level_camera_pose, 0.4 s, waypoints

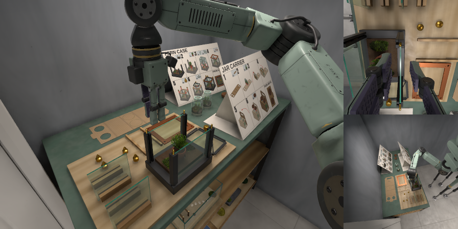R -55 238 388, 1 100 -1, -67 2 74, 28. Base. Camera 444, -1 53 85, 100 1 0
R486560347501600499433502574028 B500500500

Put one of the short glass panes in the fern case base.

R466563329500600499433501574028
